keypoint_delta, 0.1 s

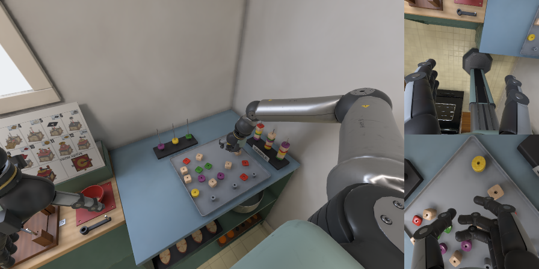R 145 641 612, -14 93 34, 98 18 -8, 7, tips 0 -39 145, 23 13 147, 0 -15 123, -23 -20 110. L -290 361 130, 0 100 0, 85 0 53, 126, tips 0 76 145, 23 -74 147, 0 -74 147, -23 -74 147. Base. Head -32 42. Camera 726, 0 67 74, 100 0 0

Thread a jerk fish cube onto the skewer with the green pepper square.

R541502498505502500497500501t500500500i500500500m500500500r500500500 L500500500 B500500500
